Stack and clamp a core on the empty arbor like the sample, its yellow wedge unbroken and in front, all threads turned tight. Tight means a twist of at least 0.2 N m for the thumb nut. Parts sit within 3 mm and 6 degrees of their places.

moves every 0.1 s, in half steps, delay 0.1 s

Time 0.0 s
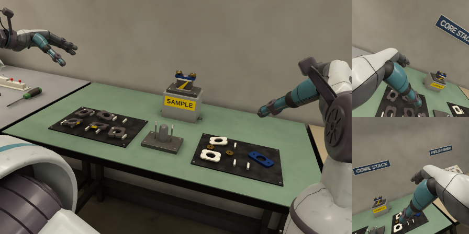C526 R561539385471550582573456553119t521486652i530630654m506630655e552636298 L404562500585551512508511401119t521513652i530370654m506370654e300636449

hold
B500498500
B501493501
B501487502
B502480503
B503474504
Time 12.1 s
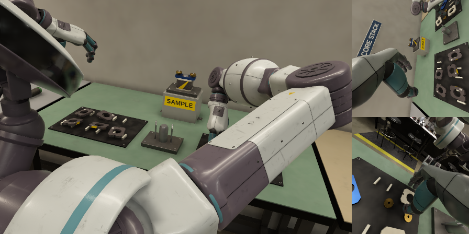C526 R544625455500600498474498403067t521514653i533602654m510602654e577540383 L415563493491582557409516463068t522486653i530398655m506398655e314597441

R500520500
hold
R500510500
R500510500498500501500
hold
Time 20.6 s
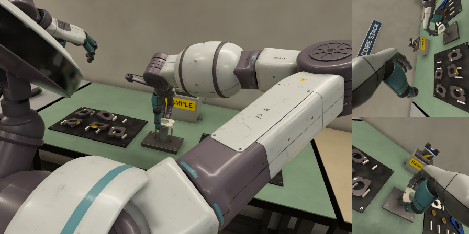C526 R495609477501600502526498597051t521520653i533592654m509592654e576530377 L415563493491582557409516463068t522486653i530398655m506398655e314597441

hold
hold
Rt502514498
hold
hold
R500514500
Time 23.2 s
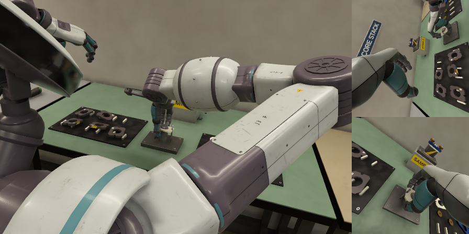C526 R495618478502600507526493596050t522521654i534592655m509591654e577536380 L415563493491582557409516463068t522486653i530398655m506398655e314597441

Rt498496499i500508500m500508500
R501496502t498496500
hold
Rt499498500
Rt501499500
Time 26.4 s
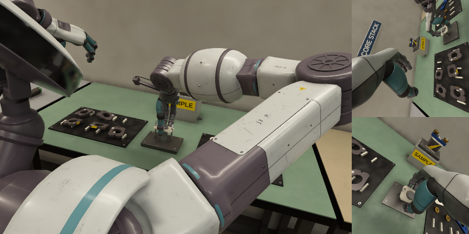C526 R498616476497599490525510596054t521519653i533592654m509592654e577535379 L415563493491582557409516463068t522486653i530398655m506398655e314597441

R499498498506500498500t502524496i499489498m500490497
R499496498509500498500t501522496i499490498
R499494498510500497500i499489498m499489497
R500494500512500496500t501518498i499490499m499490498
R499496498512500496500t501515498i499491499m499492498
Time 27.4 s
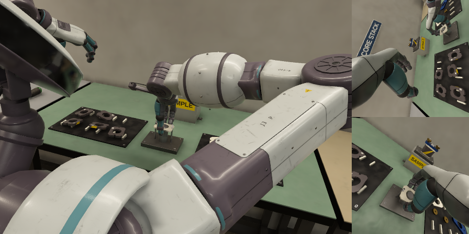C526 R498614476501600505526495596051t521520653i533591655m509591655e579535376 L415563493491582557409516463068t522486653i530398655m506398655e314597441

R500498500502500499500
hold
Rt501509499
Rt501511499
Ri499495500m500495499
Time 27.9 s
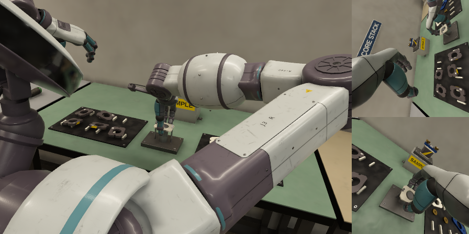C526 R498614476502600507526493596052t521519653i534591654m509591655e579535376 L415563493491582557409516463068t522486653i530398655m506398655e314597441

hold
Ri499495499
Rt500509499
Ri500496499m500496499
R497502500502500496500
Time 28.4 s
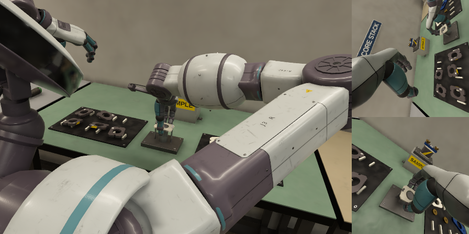C526 R498614476502600507526493596051t522519653i533591655m509591655e579535376 L415563493491582557409516463068t522486653i530398655m506398655e314597441

R497502500502500493500t500510499i500495500m499495499
R497504500502500493500
R497506500501500494500i499495499
R499510498t501509499m500496499
R500512500t501508499i500496499
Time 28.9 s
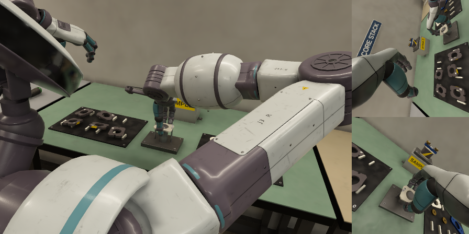C526 R498615476506599508525491596051t521519653i534591655m509591655e578534378 L415563493491582557409516463068t522486653i530398655m506398655e314597441

R500512500t501509499
R500510500502500499500t501510499i500495499m500495498
R500508500
R500506500
Rt501511499
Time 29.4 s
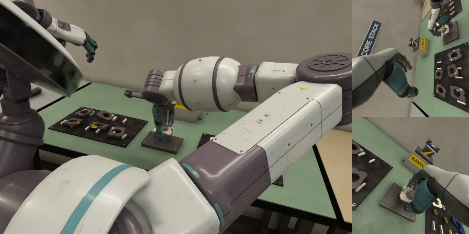C526 R498617476507599508525490596051t521519653i534591655m509591654e578535379 L415563493491582557409516463068t522486653i530398655m506398655e314597441

Rt501512499i499494499m500495499
hold
hold
R500504500
R500508500
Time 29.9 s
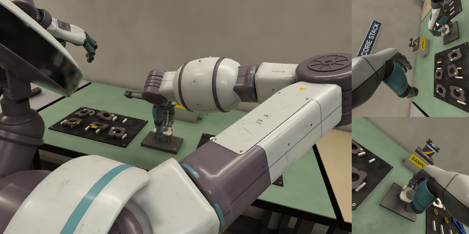C526 R498618476507599508525490596051t522520653i534591654m509591654e578535379 L415563493491582557409516463068t522486653i530398655m506398655e314597441

R500516500
R500520500
R500524500e503522508
R500524500e506530508
R500520500e508532507
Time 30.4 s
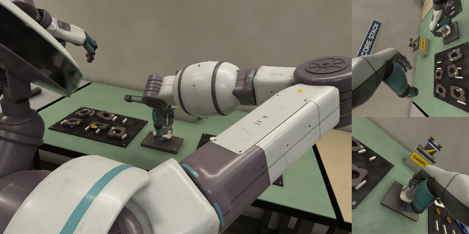C526 R498622476507599508525490596051t522520653i534591654m509591654e578537380 L415563493491582557409516463068t522486653i530398655m506398655e314597441

R500514500e508530504
R500510500e507522502
Re502514503
hold
hold
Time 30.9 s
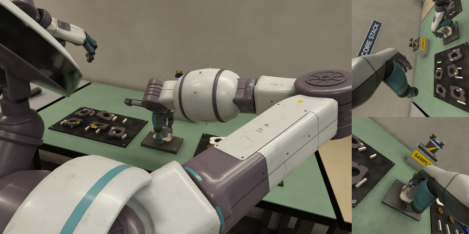C526 R498624476507599508525490596051t521520653i534591654m509591654e580543381 L415563493491582557409516463068t522486653i530398655m506398655e314597441

hold
Le488486494
Le472466484
Le465456479
Le463454476
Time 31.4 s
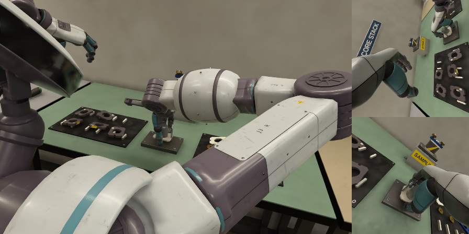C526 R498624476507599508525491596051t521520653i534591654m509591654e580544381 L415563493491582557409516463068t522486653i530398655m506398655e311594439

Le466456476
Le469458476
Le473462478
Le475462479
Le478460479
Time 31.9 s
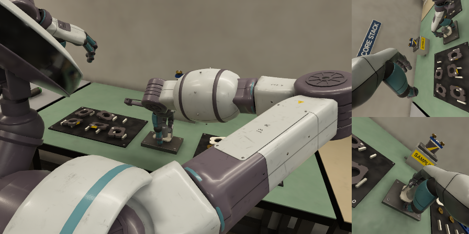C526 R498624476507599508525491596051t521520653i534591654m509591654e580544381 L415563493491582557409516463068t522486653i530398655m506398655e303582434

Le479466481
L500502500e482466481
Le484470482
L501500502e488468484
Le489470486
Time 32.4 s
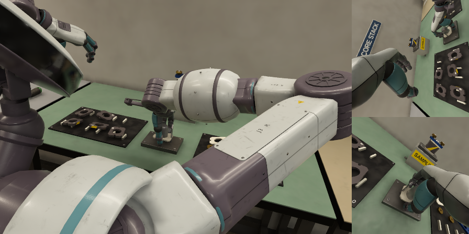C526 R498624476507599508525491596051t521520653i534591654m509591654e580544381 L415563493491582557409516463068t522486653i530398655m506398655e298573429

Le489468486
Re498502501 Le488472484
Le490474485
hold
hold
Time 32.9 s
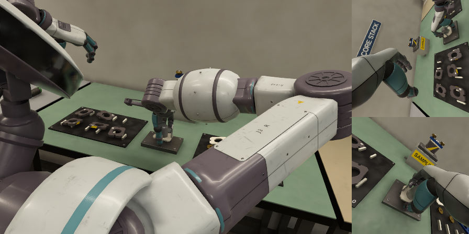C526 R498624476507599508525491596051t521520653i534591654m509591654e580543381 L415563493491582557409516463068t522486653i530398655m506398655e296565425

hold
hold
Rt501506499i500497499m500496499 L503512500496504501500t500502500i500497500m500497500
R500506500t500501500i500499500m500499500 L508524501491510505500t500506500i500493500m500494500
R500502500t500499500i500501500m500501500 L515538503485516507500t500507500i500493500m500493500e507500509
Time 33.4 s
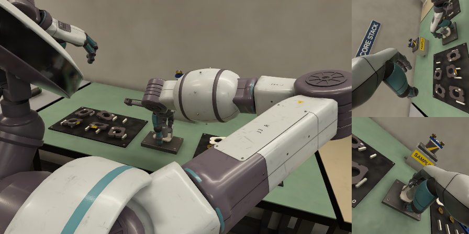C526 R498624476507599508525490596051t521520653i534591654m509592654e580543381 L416564493492583555408515464070t521487653i530397655m506396655e296565425

R500496500 L520550502481520508500
R500482500t500499500i500501500m500501500 L522558503478524507500
R500462500t500499500i500501500m500501500e501488492 L524564501475526507500
R500442500t500496500i500504500m500504500 L524564501475526507500
R500432500t500492500i500509500m500509500 L526566500475526507500
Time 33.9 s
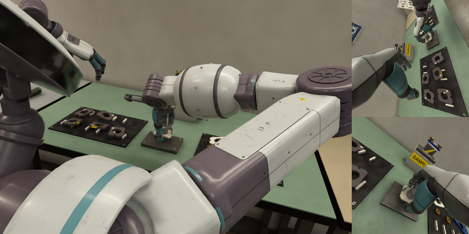C526 R498619476507599508525490596056t521517653i534593655m509594655e580541380 L421579493496592540402503482082t521493653i530391655m506391654e299567429

R503424500t500494500 L525566503474528505500e528510529
R509428495t500498500 L525566503474528505500
R525432490503496498500t500502500e516476459 L525564503474528503500
R542440482503490495500e531492445 L526566500476528501500
R566450473507486492500 L526566500477528500500
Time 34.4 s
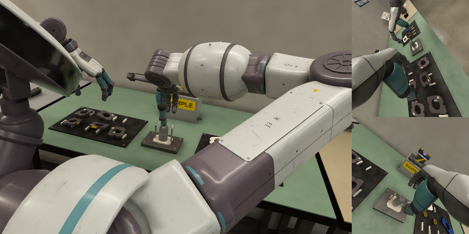C526 R501600475508599510523488597069t521513653i534602655m509602655e581533373 L428597493499598519400498508082t521493653i530391655m506390654e307571437

R582456465508484491500 L527566502477528500500
R591458461510482490500 L522562503480524501500
R594460461510480490500e553526387 L517554502483518501500
R593462460508480488500e548538390 L510540500488512502500
R595462458510482487500 L506526501493506501500
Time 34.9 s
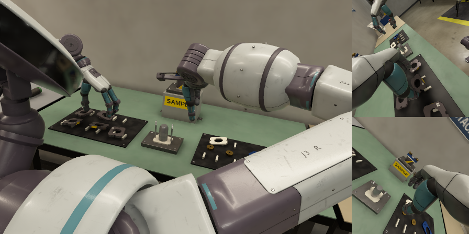C526 R524589466515597520506479598068t521514653i534602655m509602655e594536348 L434613493501600501404501529082t521493653i530391655m506390654e316578445

R595462458510482487500 L503512500
R596462460508482488500
R596462460507482487500
R596462460507482487500e518552404
R594462461508482484500
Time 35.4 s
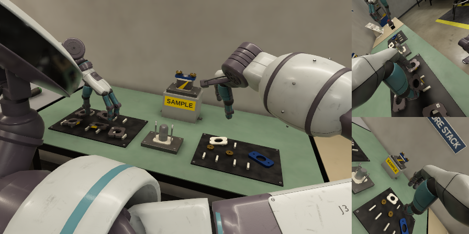C526 R549578456522592532486471595068t521514653i534602655m509602655e602546320 L434615493501600499405501531082t521493653i530391655m506390654e318580446

R596464460508482484500
R594462461508482484500 L500500500500502500500
R594464461506482485500
R588466463506484485500
R579470468504486486500
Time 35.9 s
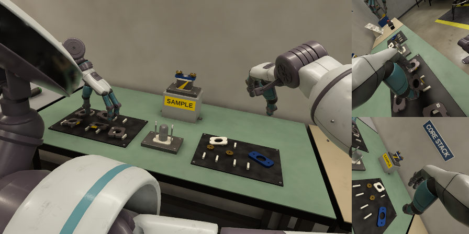C526 R574568446529586543466467588068t521514653i534602655m509602655e604558298 L434615492501600499405501531082t521493653i530391655m506390654e318580446

R563476476504488489500
R543482484504492492500
R521492491
R508498497
hold
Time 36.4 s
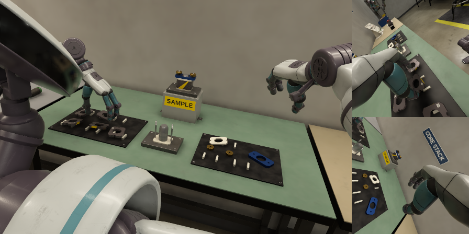C526 R586563442531582548457467584068t521514653i534602655m509602655e604564290 L434615493501600499405501531082t521493653i530391655m506390654e318580446

hold
hold
L500508503494498502500t500497500i500502500m500503500
L498518507485498504500t500496500i500501500m500501500
L496530511475498504500t500490500i500504500m500503500
L497534512472498504500t500499500i500501500e526510517
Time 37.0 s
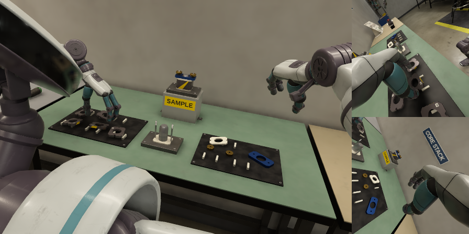C526 R586563442532582548457467584068t521514653i534602655m509602655e604564290 L434617493500600492405502530078t521490653i530392655m506392655e319581447

L497534510478498505500t500497500i500502500m500502500
L498528507487500503500t500504500i500500499
L498522501494500502500
L500520500i500499500
L500516500t500501500
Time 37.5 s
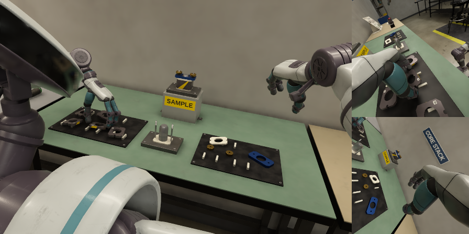C526 R586563442532582548458467584068t521514653i534602655m509602655e604564290 L433625494497597478404504529075t521490653i530394654m506394655e324584450

L500512500
L500506500
hold
Lm500499500
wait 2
L501502502t500496500i500503500m500503500
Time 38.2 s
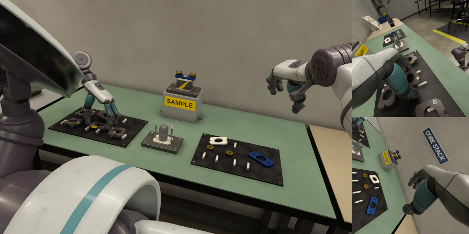C526 R586563442532582548458467584068t521514653i534602655m509602655e604564290 L433627494497598478404504529076t521490653i530393655m506394654e324585450

L501504502t500495500i500507500m500505500
Li500510500
Lt500495500i500499500m500505500
Lt500501500m500505500
hold
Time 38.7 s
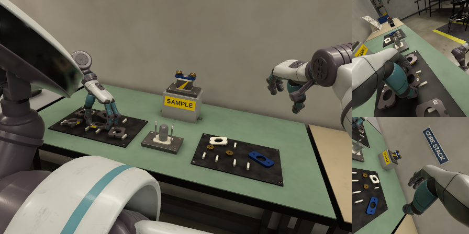C526 R586563442532582548458467584068t521514653i534602655m509602655e604564290 L433627494497598478404504529069t522487653i530398655m506399654e324585450

Lt500499500i500501500m500499500
Lt500488500i500509500m500502500
Lt501477498i500516499m500506499
Lt502469495i500520497m500510498
Lt502471495
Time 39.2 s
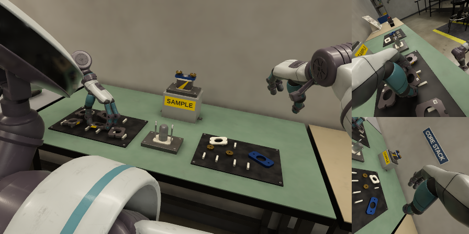C526 R586563442532582548457467584068t521514653i534602655m509602655e604564290 L433627495497598478404504529064t521484653i530399655m506401654e324585450

Lt502471495i500520497m500511498
Lt501479497i500514499m500508499
Lt500493500i500505500m500502500
L500502500t500501500i500499500m500499500
hold
Li500499500m500499500
Lt500501500i500499500m500499500
Lt500502500i500497500m500496500
Lt500503500i500496500m500495500
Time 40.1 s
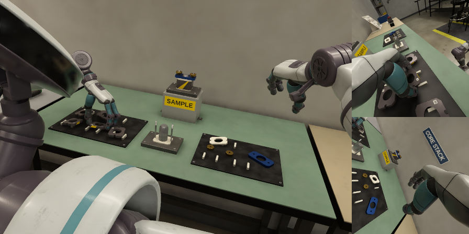C526 R586563442532582548458467584068t521514653i534602655m509602655e604564290 L433627494497598478404504529067t521486653i530397655m506400654e324585450

Lt500504500i500498500
Lm500499500
L498502501i500501500
L498502504500504500500
L499502506499508498500t500502500
hold
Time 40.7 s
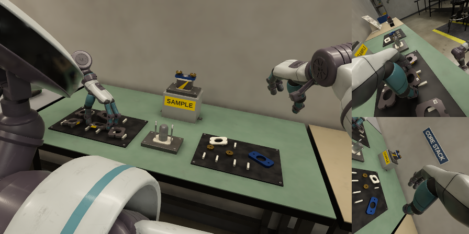C526 R586563442532582548458467584068t521514653i534602655m509602655e604564290 L433627495497598478405503530073t522489653i530395655m506396654e324585450

L501502502500502500500
hold
hold
Lt499497500i500504500m500503501
Lt499496500i500505500m500505501
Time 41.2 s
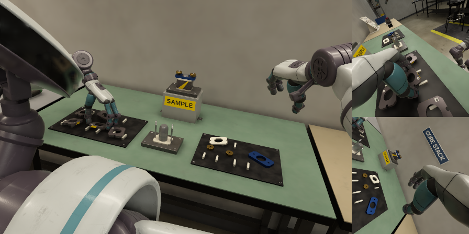C526 R586563442532582548458467584068t521514653i534602655m509602655e604564290 L433627495496598478405504532074t523490654i530395655m506396654e325585451

Li499500500
Lt499496500m500505500
Lt500496500i500503500m500501500
Lt501485499i500512499m500504499
Lt501474496i500519498m500508498
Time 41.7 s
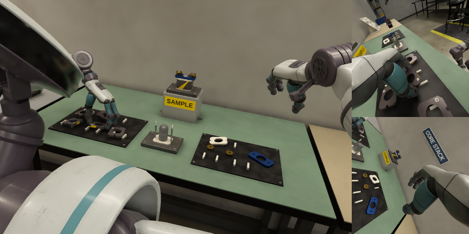C526 R586563442532582548457467584068t521514653i534602655m509602655e604564290 L433627495497598478406504532066t522485654i530398655m506400655e325585451

Lt502471495i500519497m500509498
Lt502470495i500521497m500511498
Lt502473495i500520497
Lt502475496i499518498m500510499
Lt502477496i499517498m500509498
Lt501478497i499516498m500508499
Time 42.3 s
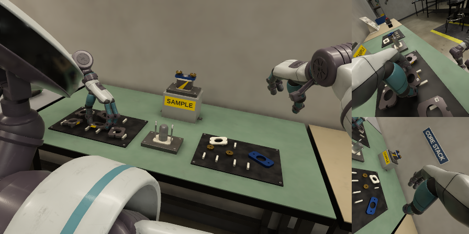C526 R586563442532582548458467584068t521514653i534602655m509602655e604564290 L433627495496598478405504532062t521484653i530400654m506402654e325585451

Lt501479497i500514498m500507499
Lt501480498i500514499
Lt501481498i500513499m500506499
hold
L500500500t501482498
L500496500i500512499
L498492497504502499500
L494486487512502498500
L487486474519502498500
L481490466525504496500e448484467
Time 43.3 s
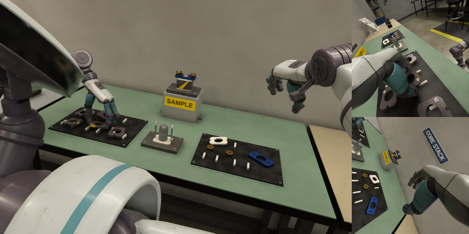C526 R586563442532582548458467584068t521514653i534602655m509602655e604564290 L433626494497598482406503533063t521484653i530400655m506402654e324585450

L481496466525504496500
L485500474519504495500
L492506483510502497500
L495508494504500499500
L500506500
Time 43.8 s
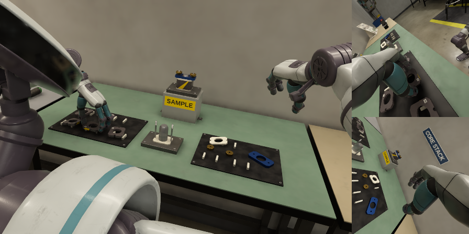C526 R586563442532582548457467584068t521514653i534602655m509602655e604564290 L429625488499600500407499536063t521484653i530400655m506402654e313583442

hold
hold
hold
L500504500t501491500i500506500m500503500
Lt499500500i500501500m500501500
Lt500501500i500499500m500499500
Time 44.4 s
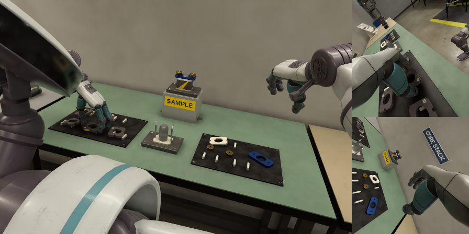C526 R586563442532582548458467584068t521514653i534602655m509602655e604564290 L429626488500600501407499536063t521485653i530400655m506402654e313583442

Li500499500m500499500
Li500499500m500499500
L500500500t500501500i500499500m500498500
Lt500505500i500495500m500494500
Lt500506500i500493500m500493500
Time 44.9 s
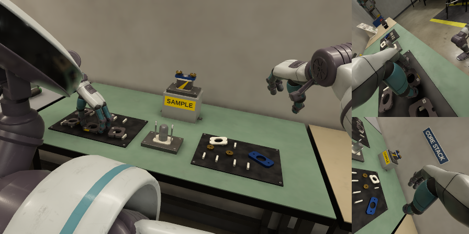C526 R586563442532582548458467584068t521514653i534602655m509602655e604564290 L429626488499600501407499536068t521487653i530398655m506400654e313583442

Lt500504500i500496500m500495500
Lt500501500i500499500
Lt500499500i500501500
Li500501500
L499500498500496500500
L499502496499490498500
L497504492499484498500
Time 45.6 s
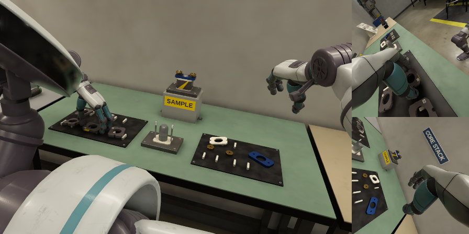C526 R586563442532582548458467584068t521514653i534602655m509602655e604564290 L429626488499600501406499535077t521491653i530393655m506394654e313583442

L497504490499482498500
L497502492499486498500
L500502497
hold
hold
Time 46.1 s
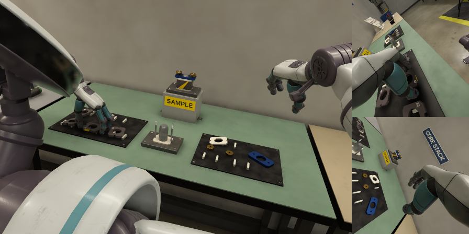C526 R586563442532582548457467584068t521514653i534602655m509602655e604564290 L428627486501600500403501524077t521491653i530393655m506394654e309583439

hold
hold
L497500500t500497500i500503500m500503500
Lt500495500i500505500m500505500
L498500501
Lt500496500i500505500m500505500
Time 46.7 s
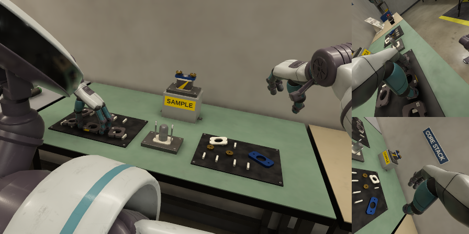C526 R586563442532582548457467584068t521514653i534602655m509602655e604564290 L428627486501600499403501524072t521488653i530396655m506396654e309583439

Lt500496500i500505500m500505500
Lm499500500
Lt501491499i500505499m500502499
Lt501479498i500511499m500506499
Lt502473496i500516498m500509498
Lt501476497i500515499m500508499
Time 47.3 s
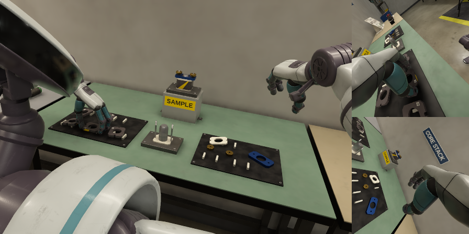C526 R586563442532582548458467584068t521514653i534602655m509602655e604564290 L428627486501600499403501524063t522483653i530401654m506400654e309583439

Lt501478497i499516498m500509499
Lt501480498i499514499
L500498500t501483498i500511499m500507499
L502488499t501485498i500510499
L504476499t500486499i500509499m501505499
L518462496t500487499i500508499e510484510
R500500500 L536454494t500488499e523480520
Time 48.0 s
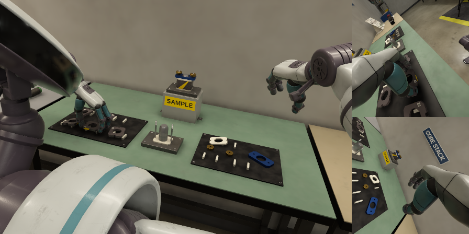C526 R586563442532582548457467584068t521514653i534602655m509602655e604564290 L429625486501600499403501524063t521484653i530401655m506400654e309583439

L558450490i500507499e540480532
L576452486e551482539
L588454486e564482546
L594454484501500502500e574482548
L596456483e573480544
